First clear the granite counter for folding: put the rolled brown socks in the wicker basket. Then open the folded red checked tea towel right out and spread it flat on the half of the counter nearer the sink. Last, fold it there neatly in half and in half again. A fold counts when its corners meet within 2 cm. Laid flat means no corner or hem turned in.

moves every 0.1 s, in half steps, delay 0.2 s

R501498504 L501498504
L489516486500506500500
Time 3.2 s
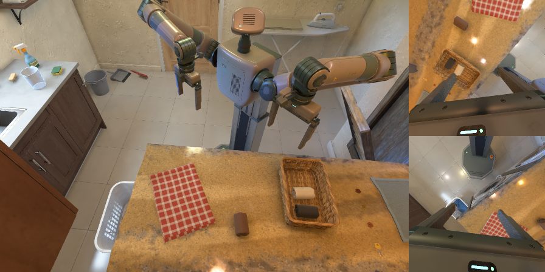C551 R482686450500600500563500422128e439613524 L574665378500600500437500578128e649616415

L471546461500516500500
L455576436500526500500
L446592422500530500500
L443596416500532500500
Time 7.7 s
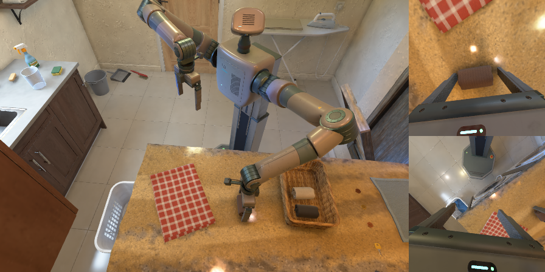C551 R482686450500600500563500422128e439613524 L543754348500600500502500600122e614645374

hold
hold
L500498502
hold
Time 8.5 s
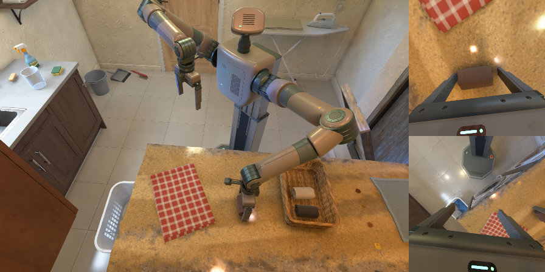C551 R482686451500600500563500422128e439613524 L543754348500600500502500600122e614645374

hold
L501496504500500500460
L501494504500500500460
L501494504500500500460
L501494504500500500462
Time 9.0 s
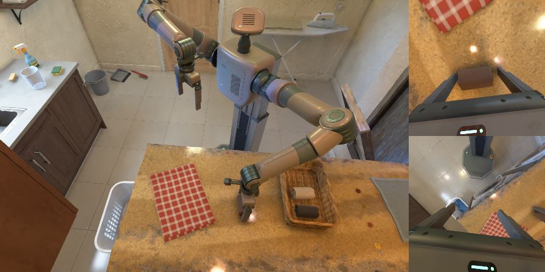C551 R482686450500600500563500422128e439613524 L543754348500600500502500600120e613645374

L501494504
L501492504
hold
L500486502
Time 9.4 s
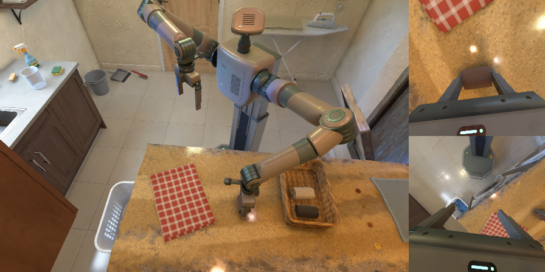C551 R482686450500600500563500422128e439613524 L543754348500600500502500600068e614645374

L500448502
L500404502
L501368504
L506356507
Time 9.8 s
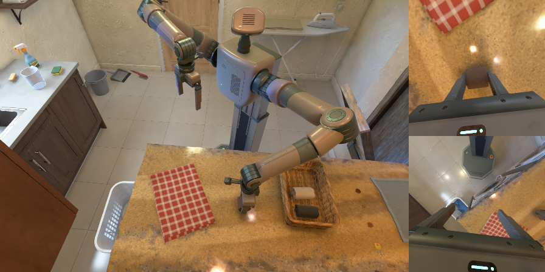C551 R482686450500600500563500422128e439613524 L543752348500600500502500600055e614644374

L519368514500494500500
L535388519500486498500
L553424525500472498500
L564454531502460498500
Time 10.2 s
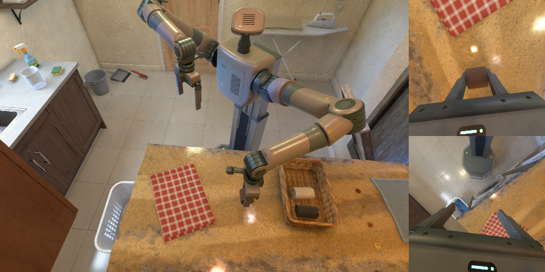C551 R482686451500600500563500422128e439613524 L544729349499600500501500600055e622637381

L573478535502452500500
L580490540502450500500
L585498541500450500500e580524536
L585500541500450498500
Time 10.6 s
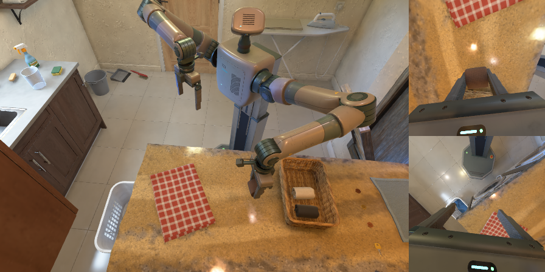C551 R482686450500600500563500422128e439613524 L553721352500600500483500599055e631637385

L587500542500450498500
L587500542502450498500
L587500542502448498500
L589500542502448498500
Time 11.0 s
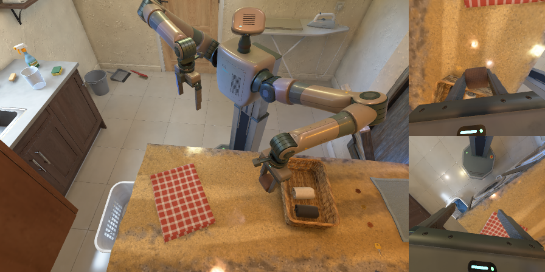C551 R482686450500600500563500422128e439613524 L566721358499600500456500590055e645641391

L589500542500448498500
L587500542500450498500
L587500542500450500500e539452584
L587500540500450500500
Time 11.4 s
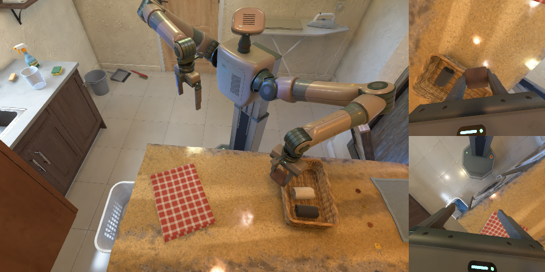C551 R482686450500600500563500422128e439613524 L580722364500600500432500574055e655638403

L587500540500450500500
L587500540500450500500
L587500540502450500500
L587500540502448500500
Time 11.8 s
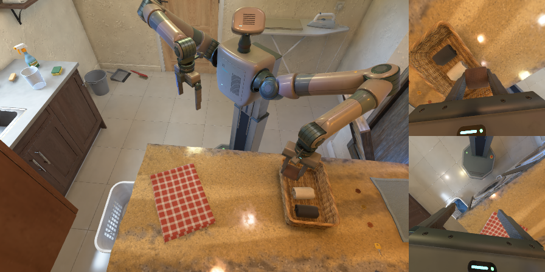C551 R482686451500600500563500422128e439613524 L594722371500600500414500552055e662630417

L587498540502448498500
L583498541500452498500e525488578
L558498530500466498500e522500554
L533498519
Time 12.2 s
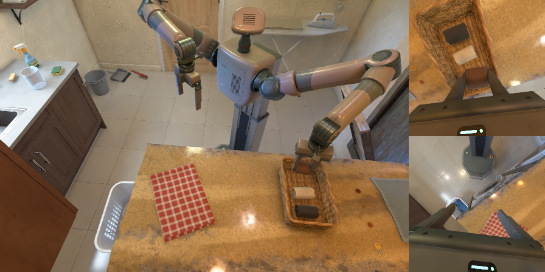C551 R482686450500600500563500422128e439613524 L608723376499600500403499525055e667625431

hold
hold
hold
hold
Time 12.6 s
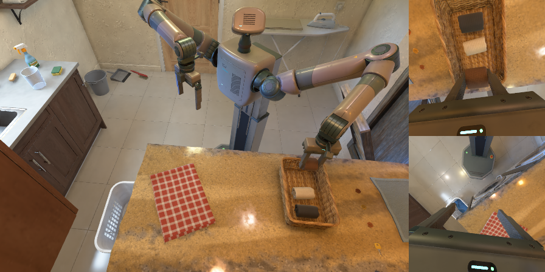C551 R482686451500600500563500422128e439613524 L616723380500600500401500511055e669625439

hold
hold
L501496506
L501498506
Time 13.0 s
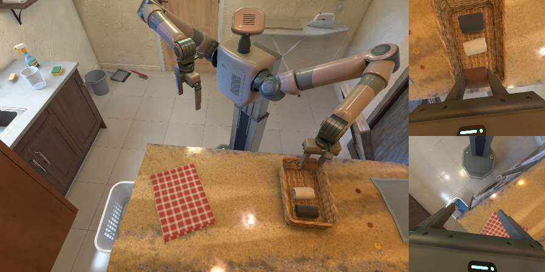C551 R482686450500600500563500422128e439613524 L616723380500600500401500511055e669625439

hold
hold
hold
R499516476497518495500 L501530504
R496532446495536487500 L501564504
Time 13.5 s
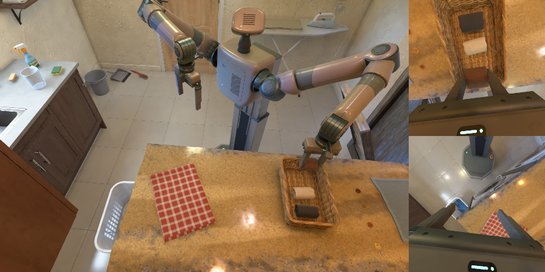C551 R482686450500600500563500422128e439613524 L616723380500600500401500511055e670625439

R493548422494552481500 L501594504
R490552410493558479497e496534454 L500602502
R492552408491558479500 L500598502
R492552410492558481500 L501588504
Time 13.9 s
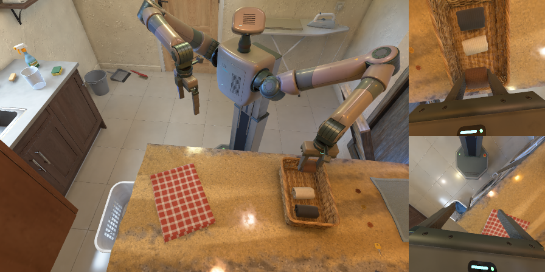C551 R481690444505600498550496414128e438616520 L616731381500600500401500511055e670627435

R493550413490558482500 L501576506
R491550414492560481500 L499564506498500500521
R490550410489560480500 L499542504
R490552408491560479496 L501520504500500500536
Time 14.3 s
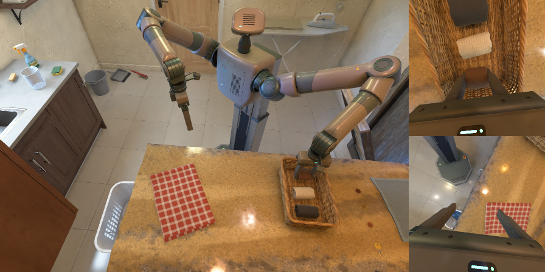C551 R480699428515599491519489403125e438622513 L616746380500600500401500511055e669632428

R490552408491558479500e507536456 L500502502
R488550410491558479500 L500496502500500500506
R490548410490558482500 L501494504
R488548408490558482500 L501490504
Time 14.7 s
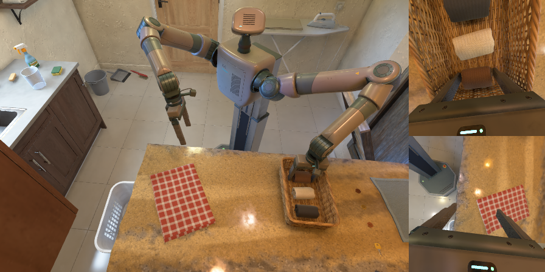C551 R478709411522596480480484403121e438629504 L616751380500600500401500511102e669634425

R488550408490558482500 L501466504
R486550407491558479497 L500436502
R486550409491560479500 L500400502e507470550
R486548409491560479500 L498374502
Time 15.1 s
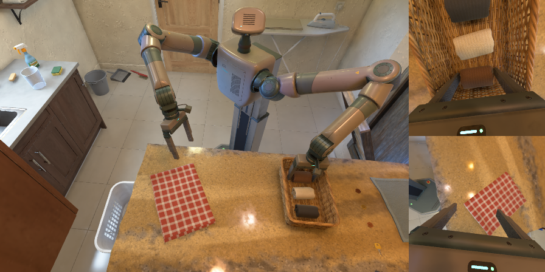C551 R476716398523592470452484414121e440633499 L616750380500600500401500511101e669633426

R486548409490560482500 L497360503
R486548409490558482500 L490356500e506480544
R484548409490558482500 L475358489e513510513
R484548407491558479497 L458364478e505516485
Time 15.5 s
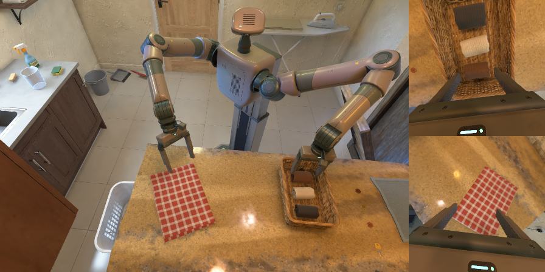C551 R474725382522588459425488435118e443640491 L616733380500600500401500511101e670627435

R486550407491560479500e550552440 L446372467
R485548413492556481500e545560443 L439382464
R489534439493542487500e532548458 L451416474
L471452488
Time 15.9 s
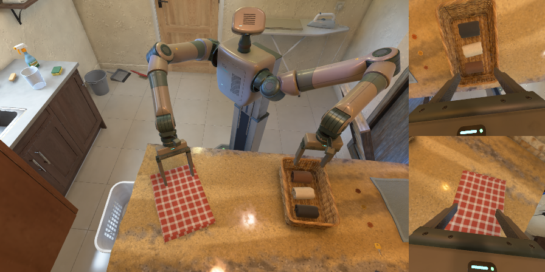C551 R471733367516584449407496463115e450647482 L611710377500600500401500511101e670627436

hold
hold
hold
R500498502
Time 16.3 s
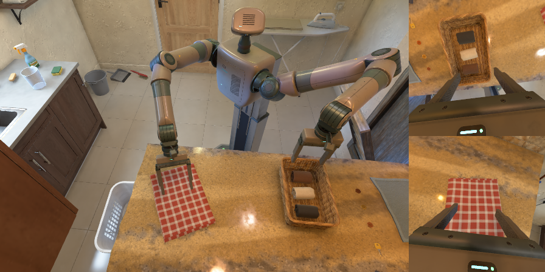C551 R470738359512582444402501481115e454652477 L605700373500600500401500511101e666624432

hold
hold
hold
R501496506
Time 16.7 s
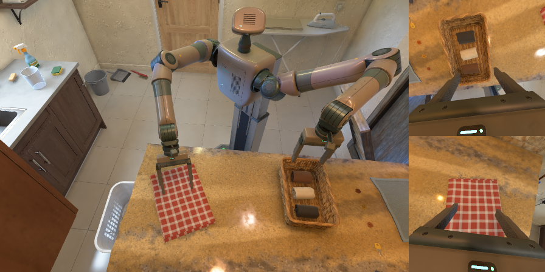C551 R470737359511582444402500481115e454652477 L605700373500600500401500511101e666624432

hold
hold
hold
hold
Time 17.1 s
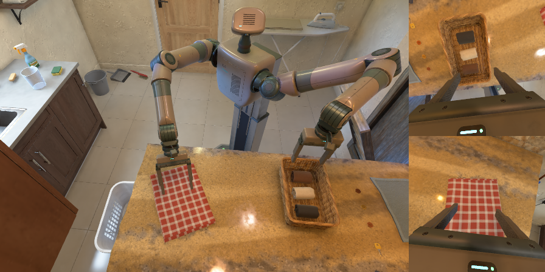C551 R470737359511582444402500481115e454652477 L605700373500600500401500511101e666624432

L498498502
R499496506
hold
hold
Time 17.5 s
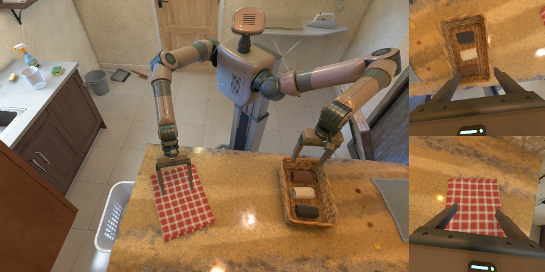C551 R470737359511582444402500481115e454652477 L605700373500600500401500511101e666624432

hold
hold
R501532504e494534493
R501564504e487560488
R501580504e483576487
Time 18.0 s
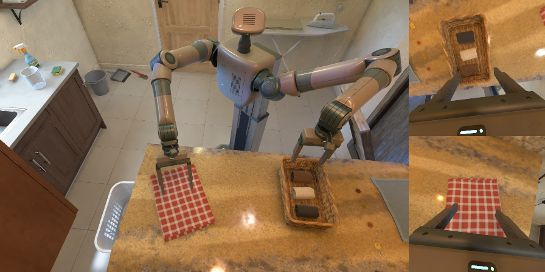C551 R470737359511582444402500481115e454652477 L605700373500600500401500511101e666624432

R501572504e482574492
R501556504e484566493
R503544505 L501498504
R503528503
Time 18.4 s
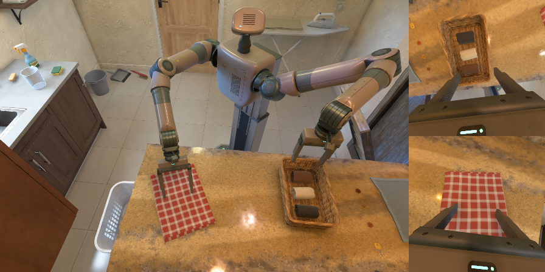C551 R470749359511582444402500481115e451661476 L604700373500600500401500511101e666624432

R501512504
R501504504
hold
hold
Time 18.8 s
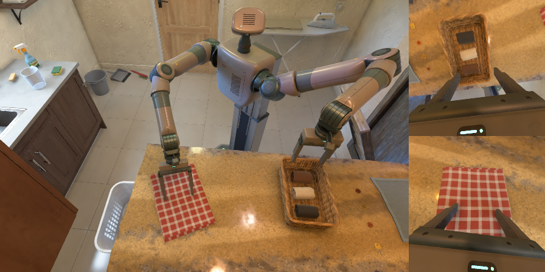C551 R470753359511582444402500481115e450666476 L605700373500600500401500511101e666624432

R503502522502514500500e510476498
R502502538502526500500e516448500
R504502554504538499500e527428500
R506502562504542499500e535424501
R506502566506544499500e538432498
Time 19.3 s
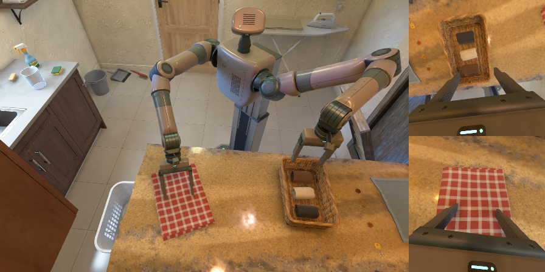C551 R470754362506582443401500489115e451659476 L604700373500600500401500511101e666624431

R504504567506544499500e536444498
R502504565506544499500e527458500
R502504565504544499500e515472503
R502502565504546499500e501488504
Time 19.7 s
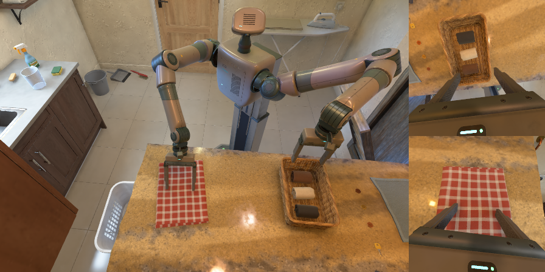C551 R471754371493583445401500512115e457648477 L605700373500600500401500511101e666625431

R502502567504546499500e493498506
R504502567504546499500e487508505
R504496563504542499497e481512506
R496460548504530499500e464508520
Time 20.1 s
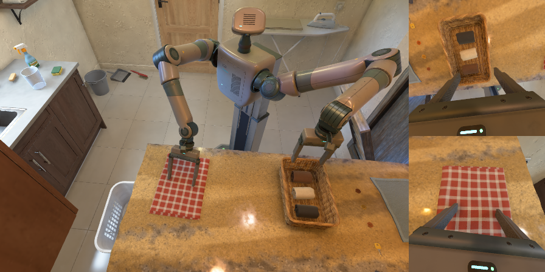C551 R471754380482584448406500533115e457645478 L605700373500600500401500511101e666624431

R480420529502516500490e458486534
R442406515498504500491e446476551
R406418510492496502491e440474560
R379440508491490504500e431484566
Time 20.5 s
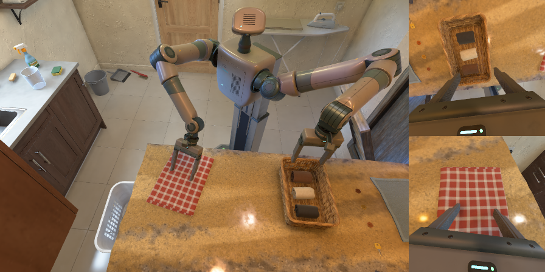C551 R470749387473585454413500550102e452646481 L605700373500600500401500511101e666624431

R366452507489488505488e429492569
R362456506489488505500
R362458506489490505489
R362458506489490505500
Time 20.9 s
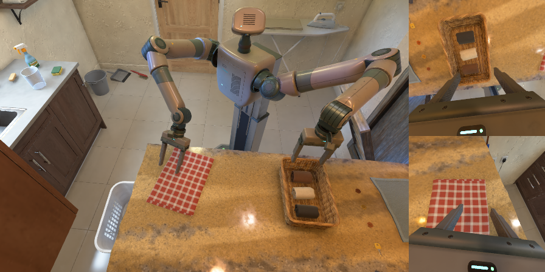C551 R454738388474582450412500547083e442642491 L605700373500600500401500511101e666624431

R362456508491490506490
R360456506489488506500e448514561
R360456506489488505490
R360456506489488505500
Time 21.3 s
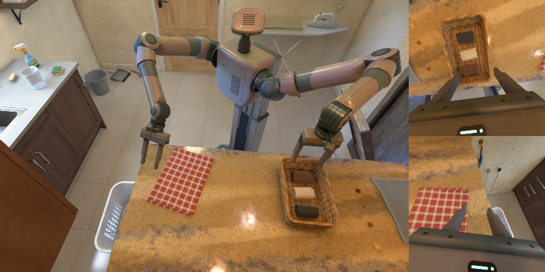C551 R429730389475578443409501541062e429643505 L605700373500600500401500511101e666625432

R362456508489490505490
R362456508489490505500
R369458508489490506500
R405468507
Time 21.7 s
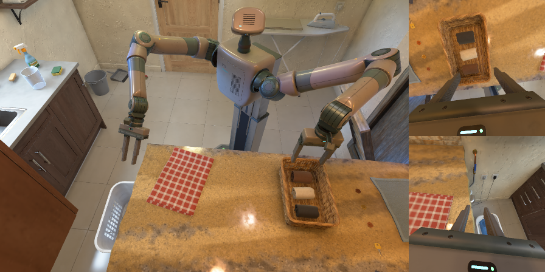C551 R409724389477575438406501535042e423646512 L604700373500600500401500511101e666625431

R448482505495496503500
hold
hold
hold
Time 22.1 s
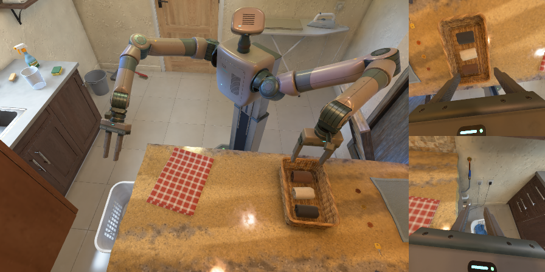C551 R392720390478571433405500531042e417653518 L604700373500600500401500511101e666625432

hold
hold
L498498500498498500500
L499502494496498501500
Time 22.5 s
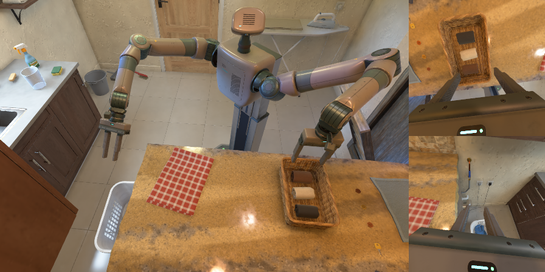C551 R391719390478571433405500531042e417653518 L605700373500600500401500511101e666625432

L501504485493498504500
L499508478491496504500
L499510469487496505500e508518490
L497514460483494506500e510524488
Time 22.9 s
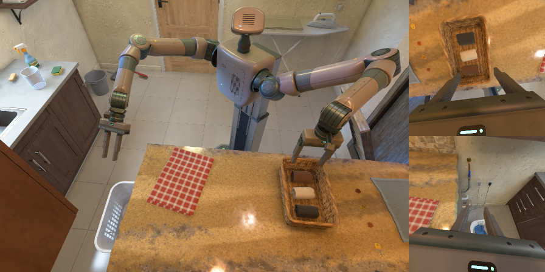C551 R391719390478571433405500531042e417653518 L604701372500600499400500510101e667625431

L496514452479494509500e513530487
L493516442477494509500e513530487
L490516435474494512500e515532484
L486516429470494513500e515538482
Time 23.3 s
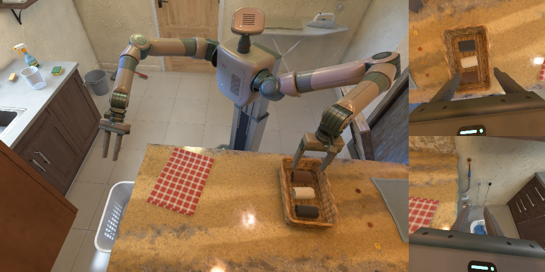C551 R391719390478571433405500531042e417653518 L604703365496599490400497507101e668628430

L483512422467494516500e517542482
L478510417465494518500e516546480
L471506414464494520500e516548478
L464502412462496523500e513552477
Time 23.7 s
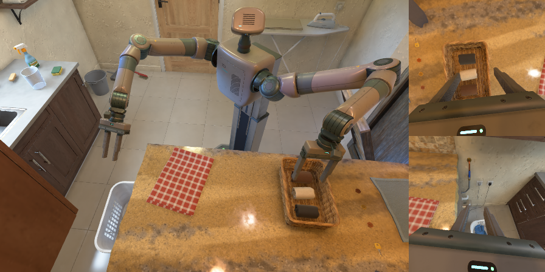C551 R391719390478571433405500531042e417653518 L601706352489596473401490504101e672636428

L456498409460498525500e512556473
L447490409457502526500e512560471
L436482412455506528500e509562467
L427474418455510530500e507564466
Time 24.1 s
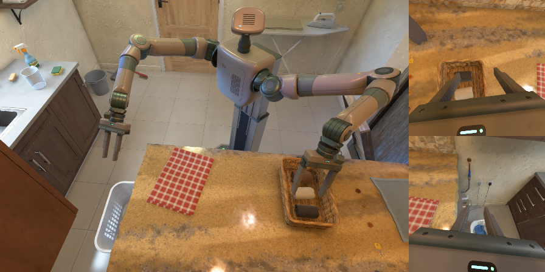C551 R391719390478571433405500531042e417653518 L597707339480588457402480505101e674642425

L414468425456514532500e501566459
L401458434454518535500e499568457
L389452444454522535500
L376444458454528535500
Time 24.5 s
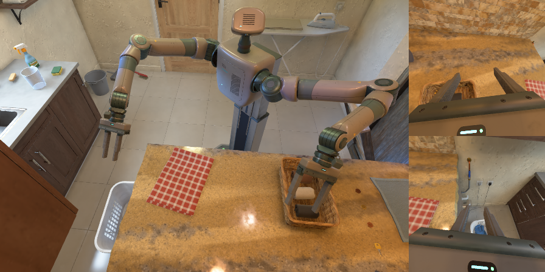C551 R391719390478571433405500531042e417653518 L583704323462568437408465518101e675655419

L363438473454534533500
L352434488454540531500
L343432504451544529500e459570425
L335432522450548525500e450564421
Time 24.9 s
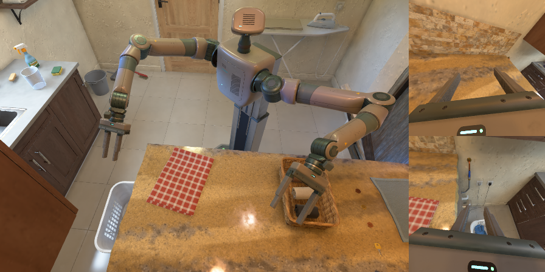C551 R391719390478571433405500531042e417653518 L566696316444545431418456538101e674663412

L327432542451552521500
L323436561451556517500
L320442583450560515500
L321450601447562512500
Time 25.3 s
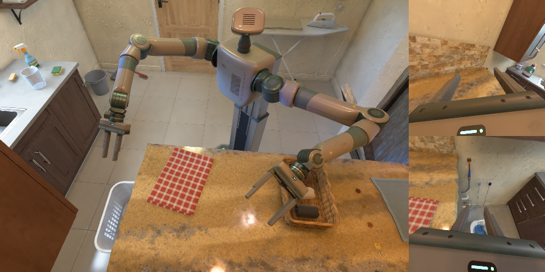C551 R391719390478571433405500531042e417653518 L540686317422518440439460568101e667673401

L326460620446564508500
L332472637446566504500
L341488652447566499500
L352506664445568494500
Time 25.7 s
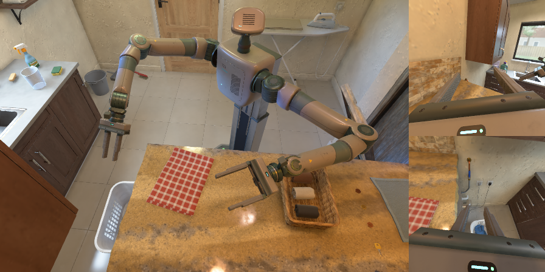C551 R391719390478571433405500531042e417653518 L507677334404497472473483595101e649683384

L365522669444566488500
L378542670441566482500e374502440
L393558665440564478500e371498444
L405574656439562474500e366492452
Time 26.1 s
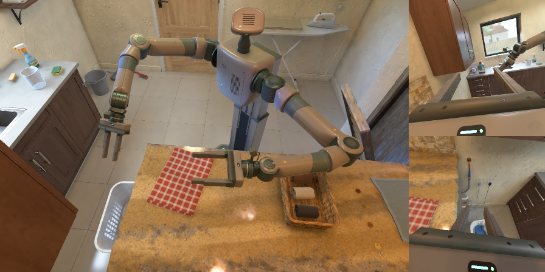C551 R391719390478571433405500531042e417653518 L483678359401497511510513599101e631684373

L418586641436558471500e366482458
L431596624434554469500e368474466
L442602601433550466500e365468472
L452606578431544464500e367466480
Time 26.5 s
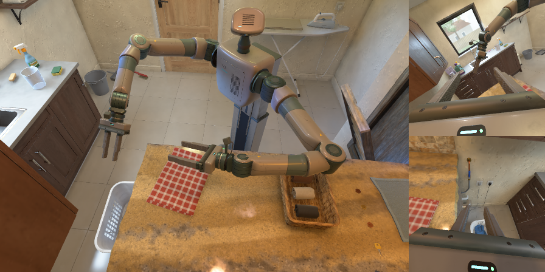C551 R391719390478571433405500531042e417653518 L469689381409516539542538583101e615683367

L459604554430538462500
L466600530428534463500
L468588505426528463500e380446502
R501496504 L472574484425524465500e381448508
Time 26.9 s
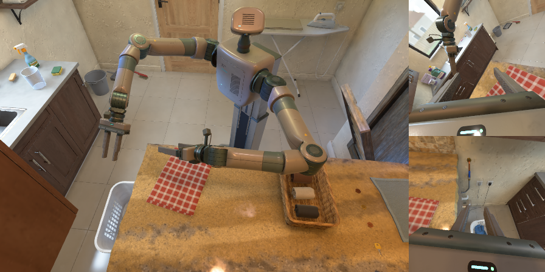C551 R391719390478571433405500531042e417653518 L460706396427548549568553550101e595678363

L472558467425518467500e384450513
L471542453426512469500e394444519
L473526441424508472500e397442525
L473510432425504476500e404446527
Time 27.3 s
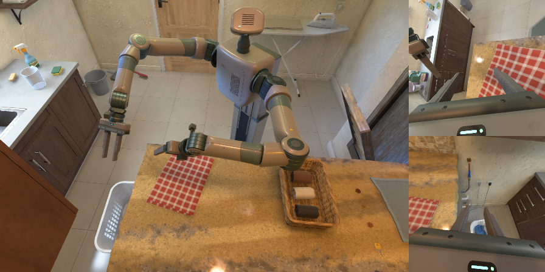C551 R391719390478571433405500531042e417652518 L455719394446578532584552517101e577670364

L476494427427502477500e410448530
L480484427430500481500e419454530
L485476430433500482500e429458530
L489472433435500484500
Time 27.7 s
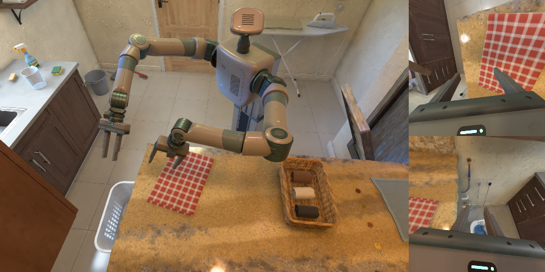C551 R391719390478571433405500531042e417652518 L450723382461592494592539492101e559658369

L494468438439500485500
L497468441442502486500
L503470448446502487500
L506472454450504488500
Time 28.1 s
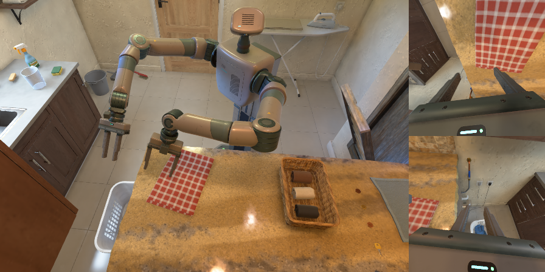C551 R391719390478571433405500531042e417652518 L448719372468588466594527481101e552653373

L510474461457504489500
L511476465461504490500
L512478471465504491500
L509480477470504492500
